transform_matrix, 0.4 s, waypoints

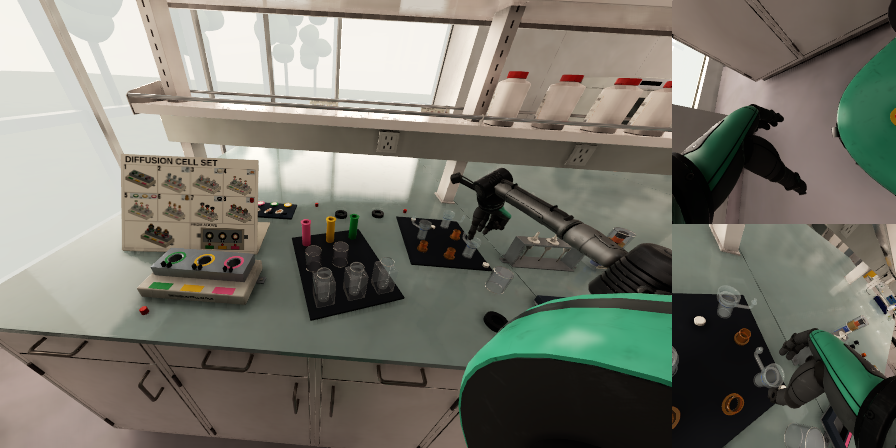R 372 -765 953, 0 0 -100, 3 -100 0, 56, tips 15 12 124, 23 82 125, 6 82 125, -10 40 66, -22 39 59. L 131 312 419, -13 16 -98, -99 7 14, 96, tips 15 12 123, 21 -106 124, 4 -106 125, -13 -107 122, -28 -104 102. Base. Head -32 28. Camera 122 -48 1343, 70 -47 -54, -53 -85 5
right matrix: 1.000 0.027 0.002 0.372 0.027 -1.000 0.002 -0.765 0.002 -0.002 -1.000 0.953; gripper: 0.056; thumb: 0.015 0.012 0.124; index: 0.023 0.082 0.125; middle: 0.006 0.082 0.125; ring: -0.010 0.040 0.066; little: -0.022 0.039 0.059
left matrix: -0.087 -0.987 -0.131 0.131 -0.985 0.066 0.161 0.312 -0.151 0.144 -0.978 0.419; gripper: 0.096; thumb: 0.015 0.012 0.123; index: 0.021 -0.106 0.124; middle: 0.004 -0.106 0.125; ring: -0.013 -0.107 0.122; little: -0.028 -0.104 0.102
base: 0.000 0.000 0.000
head: -0.558 0.490

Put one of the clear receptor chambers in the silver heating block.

right matrix: 1.000 0.025 -0.005 0.369 0.025 -1.000 0.005 -0.765 -0.004 -0.005 -1.000 0.925; thumb: 0.015 0.011 0.124; ring: -0.010 0.041 0.066; little: -0.021 0.039 0.059
left matrix: -0.087 -0.988 -0.131 0.131 -0.985 0.066 0.161 0.312 -0.151 0.143 -0.978 0.419
